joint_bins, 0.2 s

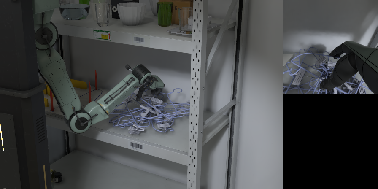R joints 37 13 111 34 -81 5, 618 -202 132, 33 42 -84, 90 -42 14, 98, tips 19 0 149, 30 117 152, 8 116 149, -13 52 67. Torso joints 564. Base. Camera -1274 -1101 901, 84 41 -35, 44 -90 -1

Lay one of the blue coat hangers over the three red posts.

99 124 145 92 132 180 184 128 128 128 128 128 128 128 128 128 128 128 128 128 128 128 128
